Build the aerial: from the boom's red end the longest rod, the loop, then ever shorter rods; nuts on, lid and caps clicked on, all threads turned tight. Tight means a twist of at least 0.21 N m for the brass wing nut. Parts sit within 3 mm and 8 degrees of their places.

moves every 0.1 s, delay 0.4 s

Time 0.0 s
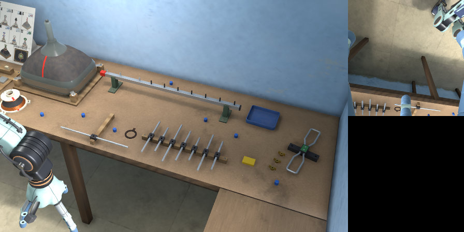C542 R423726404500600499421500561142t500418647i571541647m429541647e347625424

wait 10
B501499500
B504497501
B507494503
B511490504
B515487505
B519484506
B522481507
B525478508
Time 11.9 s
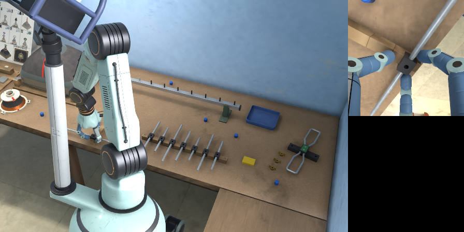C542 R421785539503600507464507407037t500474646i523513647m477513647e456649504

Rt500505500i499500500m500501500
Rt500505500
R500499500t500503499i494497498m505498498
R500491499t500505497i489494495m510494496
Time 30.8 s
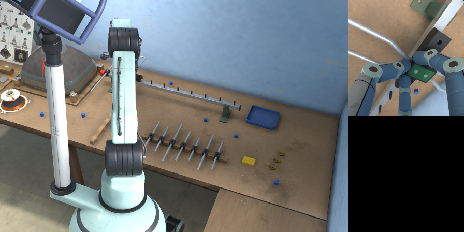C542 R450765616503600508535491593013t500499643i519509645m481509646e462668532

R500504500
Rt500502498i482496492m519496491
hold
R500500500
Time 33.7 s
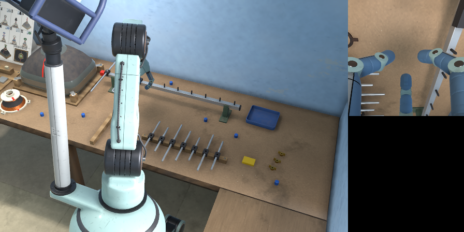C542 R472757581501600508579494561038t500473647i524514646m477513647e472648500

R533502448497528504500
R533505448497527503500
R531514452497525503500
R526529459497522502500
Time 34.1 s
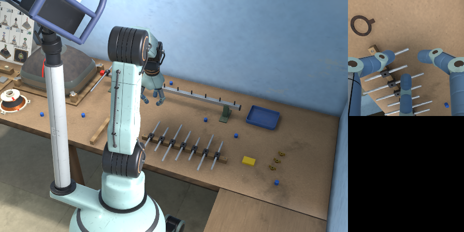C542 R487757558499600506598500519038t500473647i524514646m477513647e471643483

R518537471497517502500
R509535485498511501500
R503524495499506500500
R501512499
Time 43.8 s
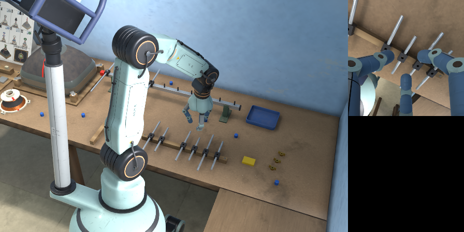C542 R531761528494600503593507464038t500473646i523514647m477514647e478644488

R501514498
hold
R500500500
hold
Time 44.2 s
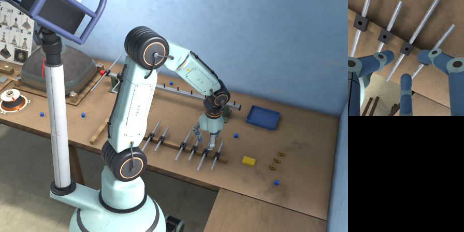C542 R537772517493600503593508464038t500473646i523514647m477514647e484647491

R500503500
R499514502
R498524503
R499525503
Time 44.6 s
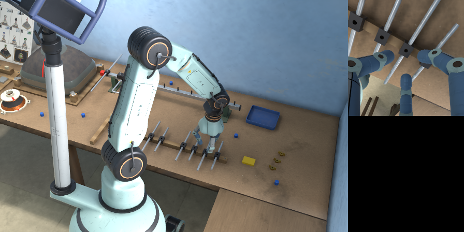C542 R537774517493600502593507464038t500473646i523514647m477514647e487647492

R499520501
R499512500
hold
Rt500500501
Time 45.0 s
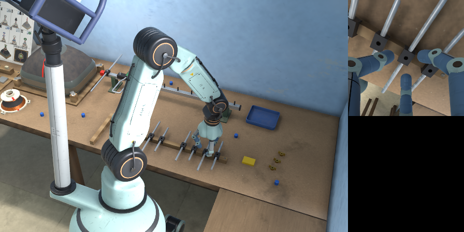C542 R537781518493600502593507464038t500473646i523514647m477514647e490649495

hold
Rt500504501i495497500m504497500
R499500501t500504500
R499499501t500505500i495497500m504497500
Rt500506500i495497500m504498500
Rt500505500i495497500m505498500
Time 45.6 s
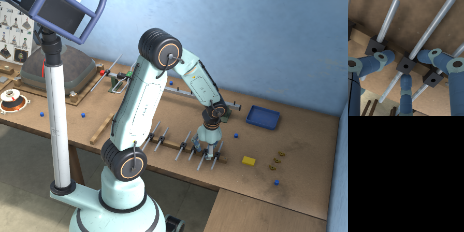C542 R536785518493600502593507464038t500473646i523514647m477514647e494651497

Rt500505500i499500499m501500500
Rt500506500
Rt500501500i496498499m503499499
R500498500t500503498i491495497m508496497
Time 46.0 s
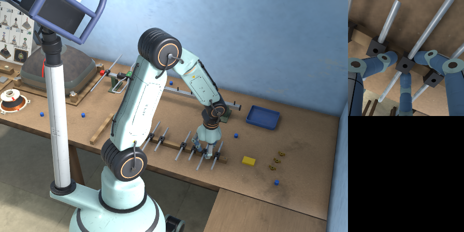C542 R536785518493600502593507464027t500479647i519510647m480511647e493651497

R502490499t500506496i487492494m513493494
R503478499t500509495i485492493m514492493
R501464503500499500500t500508496
R497455510i486494494m514494494
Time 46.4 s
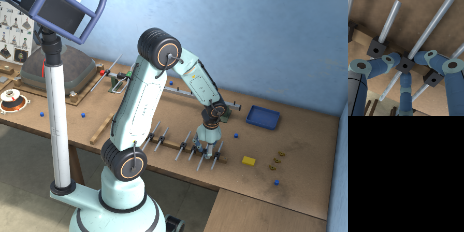C542 R536785518493600502593507464025t500482647i518511647m480511647e493651497

R490456523
R483462537
R478475548
R474489554
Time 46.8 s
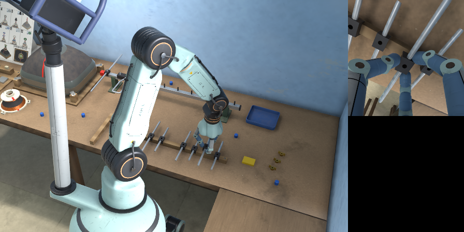C542 R537775518494600503593507464022t500483646i517509647m481509647e487648493

R473497556
R472500557
R472501556
R472501557
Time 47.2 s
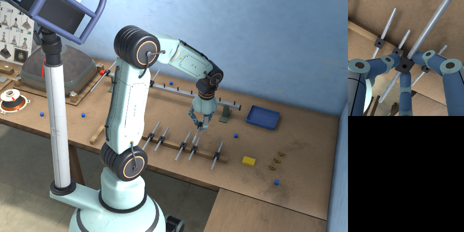C542 R530759533494600502593506465022t500483646i517509647m482510647e478645489

R472501557
R472501557
R472501557
R472502557
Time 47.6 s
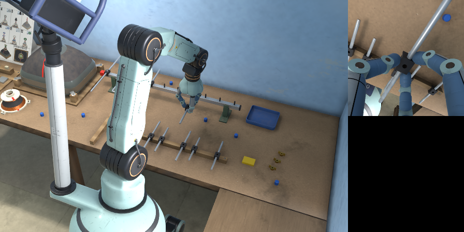C542 R518758558494600502593506465022t500483646i517509647m482510647e480647497

R473505555501500501500
R475509551
R482514538t500507497i485495493m514495494
R489516523
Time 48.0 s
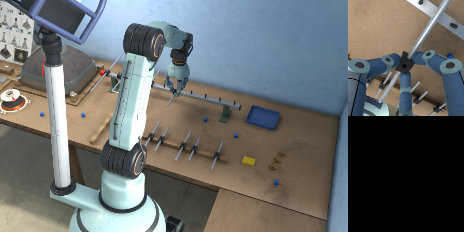C542 R506758583494600502593506465022t500483646i517509647m482510647e481654510

R495510510
hold
hold
hold
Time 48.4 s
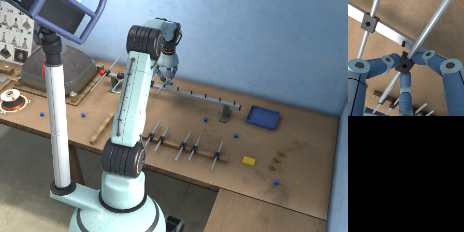C542 R495761604494600502593506464022t500483646i517509647m482510647e481664525

R501501500
R501502500500501498500
R500504500500502497500
R500505500500501498500
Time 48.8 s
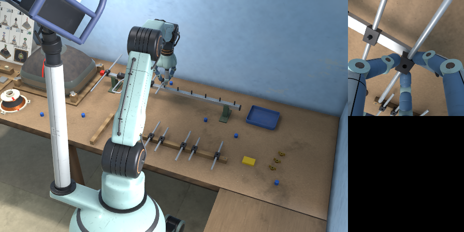C542 R494764606494600502593507465022t500483646i517509647m482510647e481666527

R500506500
R500506500
R500505500
R500505500
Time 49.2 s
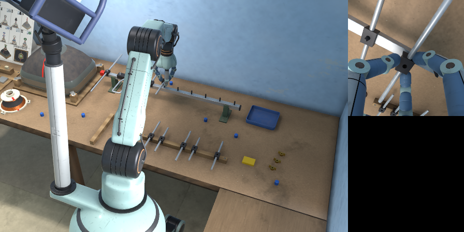C542 R494765607496600503593505463022t500483646i517509647m482510647e480666527

R500506500
R500506501
R501506501t500506498m515496494
R501506501
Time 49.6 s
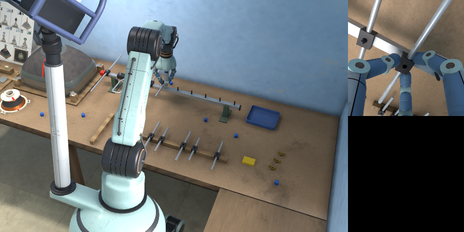C542 R494767606497600503593504463022t500483646i517509647m481510647e480666528

R500506500
R500504500
hold
hold
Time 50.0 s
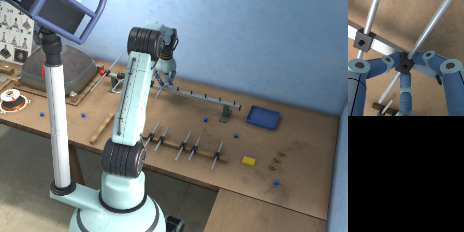C542 R494770606497600502593504463022t500483646i517509647m481510647e480668529

R500500501499500499500t500505498i487496495m513496495
Rt500502499i495498498m505498498
R500500501500500500500t500499500i501500500m499500500
Rt500497500i502501500m498501500
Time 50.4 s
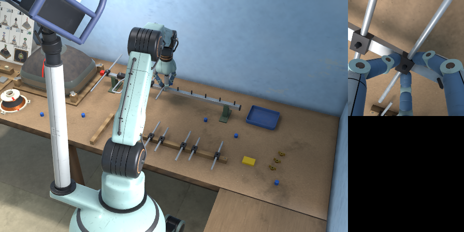C542 R494771606497600503593504463022t500483646i517509647m481510647e480668529

R501500500t500495500i504502500m497502500
Rt500491500i507504499m495504499
Rt500493500i505503499
Rm499501499
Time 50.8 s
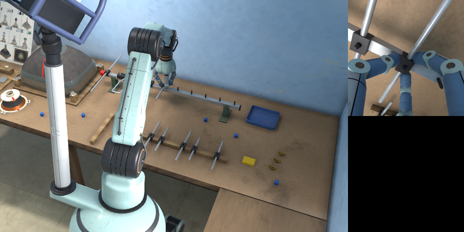C542 R494771606497600502593503463025t500482646i518510647m480511647e480668529

hold
R499499500m501499500
R499498500
R500492500
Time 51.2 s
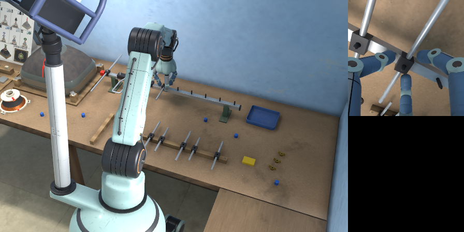C542 R494771607497600502593503463038t500473646i523513646m475514646e480668529

R500484499
R498480488
R495481474
R493486459500500501500
R491492449
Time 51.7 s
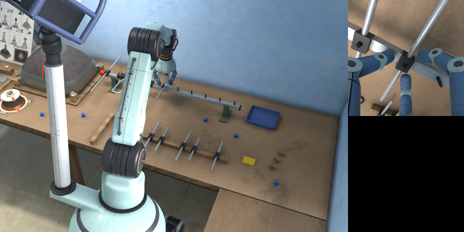C542 R494770606497600502593503463038t500473646i524513646m476513646e480667529

R490497444
R490500443499500501500
R490500443
R490500443500500501500
